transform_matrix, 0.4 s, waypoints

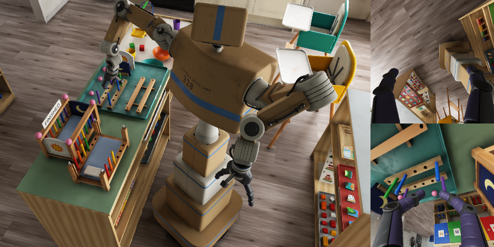R 155 -615 183, 3 -34 -94, 100 8 1, 26, tips 0 -22 146, 0 21 147. L 324 373 455, 0 0 -100, 0 -100 0, 126, tips 0 75 146, 0 -74 147. Base. Camera 861 604 1439, -49 -43 -76, -69 72 4
right matrix: -0.073 0.997 0.034 0.155 0.937 0.080 -0.341 -0.615 -0.343 0.007 -0.939 0.183; gripper: 0.026; thumb: 0.000 -0.022 0.146; index: 0.000 0.021 0.147
left matrix: 1.000 0.001 -0.002 0.324 0.001 -1.000 0.000 0.373 -0.002 0.000 -1.000 0.455; gripper: 0.126; thumb: 0.000 0.075 0.146; index: 0.000 -0.074 0.147
base: 0.000 0.000 0.000

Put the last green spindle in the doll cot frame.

right matrix: 0.385 0.913 -0.135 0.033 0.859 -0.408 -0.310 -0.697 -0.339 0.003 -0.941 0.161; thumb: 0.000 -0.021 0.146
